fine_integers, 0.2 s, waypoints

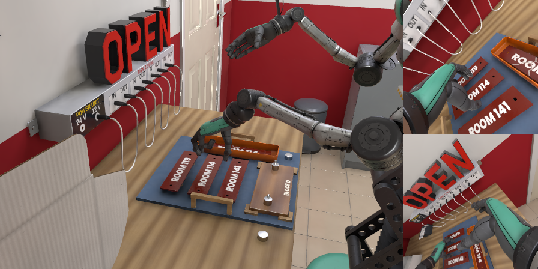R 557 -177 318, 29 87 -39, 86 -42 -31, 96, tips 15 -12 123, 21 106 124, 4 106 125, -13 107 122, -28 104 102. L 574 136 79, 2 3 -100, -98 18 -1, 66, tips 15 -7 125, 24 -87 125, 6 -88 126, -10 -40 66, -21 -39 60. Base. Camera 360 1083 633, 23 -86 -45, -96 -26 2
55690,-17671,31772,-18998,-9360,-9755,9600,1494,-1203,12306,2112,10563,12424,395,10632,12533,-1255,10667,12163,-2813,10435,10223,57428,13608,7922,-19883,23904,198,6567,1522,-667,12452,2391,-8698,12545,598,-8770,12569,-984,-4025,6600,-2144,-3884,5963,0,0,0

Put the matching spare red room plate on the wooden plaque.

55675,-17665,31777,-18997,-9360,-9756,9600,1492,-1201,12307,2112,10562,12425,394,10631,12533,-1256,10666,12164,-2814,10435,10224,58190,15642,7385,-21758,22527,2,6608,1527,-635,12451,2390,-8718,12544,597,-8789,12571,-996,-3996,6521,-2148,-3897,5929,17,-2,-1
